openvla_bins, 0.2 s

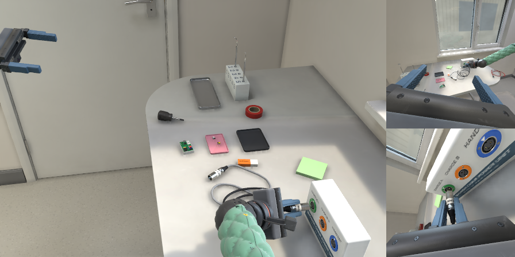R 249 195 979, 77 1 64, 12 98 -15, 18. L -381 -194 1020, 99 11 -4, -11 78 -62, 110. Camera 1610, 0 -81 -59

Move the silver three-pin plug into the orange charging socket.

128 130 126 108 130 125 0 128 128 128 128 128 128 255
